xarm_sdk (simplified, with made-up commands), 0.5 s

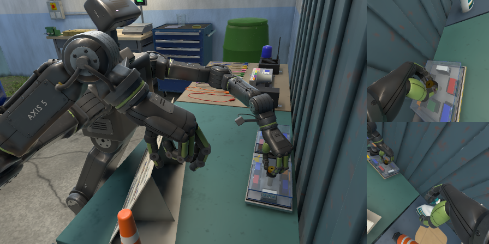R 404 -419 383, 0 0 -100, 97 26 0, 46, tips 15 16 124, 24 77 126, 6 77 125, -10 40 66, -21 39 59. L 592 -21 92, 0 0 -100, -69 72 1, 14, tips 28 -32 123, 24 -63 125, 5 -60 124, -10 -40 62, -21 -39 55. Base. Camera 543 -759 660, -30 83 -48, 95 31 -5
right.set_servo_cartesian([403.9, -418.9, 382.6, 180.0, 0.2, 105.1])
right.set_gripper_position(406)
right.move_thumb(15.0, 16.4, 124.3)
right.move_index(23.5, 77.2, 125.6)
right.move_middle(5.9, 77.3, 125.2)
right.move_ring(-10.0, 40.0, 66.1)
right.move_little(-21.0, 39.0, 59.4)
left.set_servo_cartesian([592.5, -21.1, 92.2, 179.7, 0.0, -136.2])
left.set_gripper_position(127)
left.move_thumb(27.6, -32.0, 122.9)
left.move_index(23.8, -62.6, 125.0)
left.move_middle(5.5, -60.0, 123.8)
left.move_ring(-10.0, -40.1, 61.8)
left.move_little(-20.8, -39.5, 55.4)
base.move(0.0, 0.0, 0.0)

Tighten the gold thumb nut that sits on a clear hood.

right.set_servo_cartesian([403.5, -419.7, 382.3, 179.9, 0.2, 105.1])
right.move_thumb(15.1, 15.6, 124.3)
right.move_index(23.6, 77.3, 125.6)
right.move_ring(-10.1, 40.3, 65.8)
right.move_little(-20.7, 39.0, 59.6)
left.set_servo_cartesian([592.0, -22.6, 94.2, 180.4, 0.0, -159.6])
left.set_gripper_position(0)
left.move_thumb(8.8, -47.6, 116.7)
left.move_index(22.3, -52.0, 121.4)
left.move_middle(6.3, -56.0, 122.5)
left.move_ring(-9.9, -40.6, 57.7)
left.move_little(-20.8, -39.7, 52.9)
base.move(0.0, 0.1, 0.0)
